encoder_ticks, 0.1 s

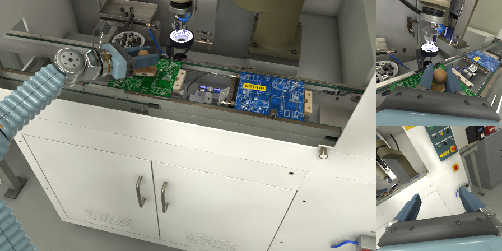R joints -5 -55 -9 137 41 29 129, 313 -251 146, 91 40 -7, 37 -88 -28, 94. L joints -2 -9 -30 87 37 30 118, 520 524 185, 97 6 -25, 6 -100 0, 30. Torso joints 250. Camera 209 -163 760, 35 55 -75, 85 -52 1
1988,1420,1951,3609,2518,2379,3512,94,2023,1945,1703,3043,2469,2395,3386,30,250

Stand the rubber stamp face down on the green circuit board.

1988,1420,1951,3609,2518,2379,3512,94,2023,1944,1704,3044,2468,2393,3387,48,250
